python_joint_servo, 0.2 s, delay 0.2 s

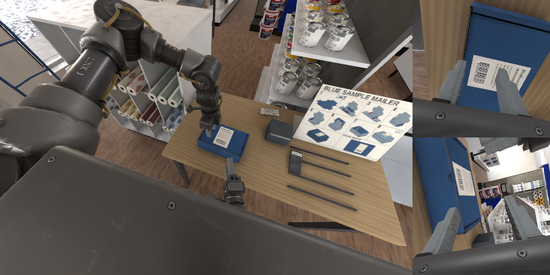R joints -3 14 -86 123 69 -13 -105, 339 -2 144, 93 34 -13, 14 -1 99, 60. L joints 99 18 -115 108 -61 1 82, 473 115 158, 0 -8 -100, 99 -11 0, 40. Torso joints 828. Base. Camera 115 22 690, 50 17 -85, 31 -95 0
right.servo_j([-0.052, 0.246, -1.495, 2.143, 1.201, -0.221, -1.828])
right.gripper.move(0.060)
left.servo_j([1.721, 0.315, -2.010, 1.893, -1.071, 0.022, 1.437])
left.gripper.move(0.040)
torso.move(0.828)
base.move(0.000, 0.000, 0.000)

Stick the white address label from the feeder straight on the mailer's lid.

right.servo_j([-0.051, 0.247, -1.495, 2.145, 1.201, -0.222, -1.827])
left.servo_j([1.806, 0.451, -2.025, 1.960, -1.087, 0.089, 1.367])
left.gripper.move(0.060)
